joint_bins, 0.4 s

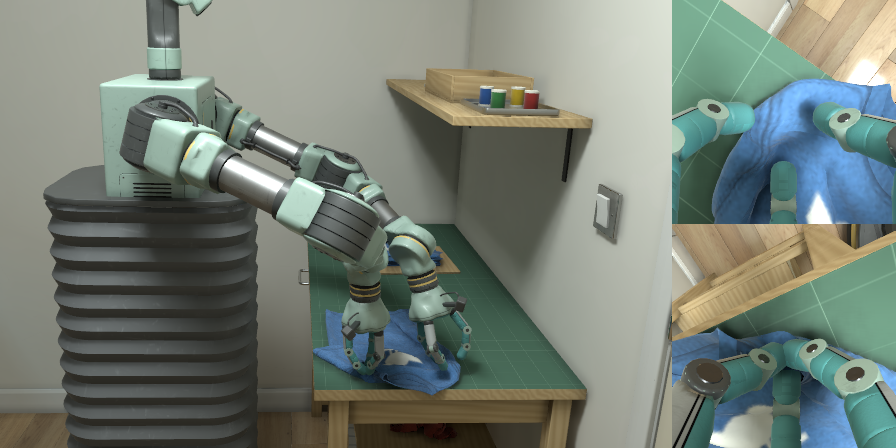R joints 74 34 -112 108 -140 76 119, 429 -153 33, 7 1 -100, -55 84 -3, 0, tips 0 -5 147, 6 2 148, -8 6 146. L joints 69 -8 -102 52 -133 61 -62, 592 -135 43, 32 -21 -93, -46 -89 4, 42, tips 0 29 147, 25 -15 146, -25 -15 147. Torso joints 448. Base. Camera 277 -1345 672, 6 96 -28, 100 -6 3

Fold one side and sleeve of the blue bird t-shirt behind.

128 128 128 128 128 128 128 66 128 128 128 128 128 128 128 128 128 139 121 123 126 132 150 130 75 128 128 128 128 128 128 128 128 128 128 128 128 128
